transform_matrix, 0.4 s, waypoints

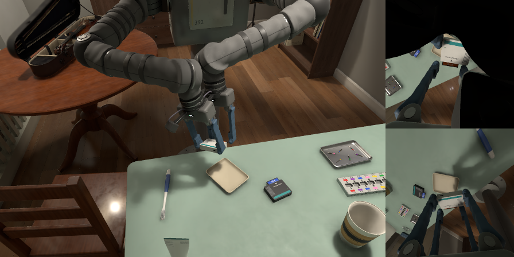R 589 -114 147, 8 25 -96, -67 -71 -24, 69. L 546 -61 134, 25 10 -96, -64 -73 -24, 56. Camera 1119 -232 713, -73 10 -67, 17 99 -4
right matrix: 0.741 -0.667 0.078 0.589 -0.662 -0.706 0.252 -0.114 -0.113 -0.238 -0.965 0.147; gripper: 0.069
left matrix: 0.730 -0.636 0.251 0.546 -0.673 -0.733 0.097 -0.061 0.122 -0.239 -0.963 0.134; gripper: 0.056

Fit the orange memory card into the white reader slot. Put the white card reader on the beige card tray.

right matrix: 0.551 -0.828 -0.101 0.618 -0.770 -0.551 0.320 -0.094 -0.321 -0.099 -0.942 0.109; gripper: 0.058
left matrix: 0.718 -0.641 0.270 0.479 -0.677 -0.733 0.060 0.083 0.160 -0.226 -0.961 0.162
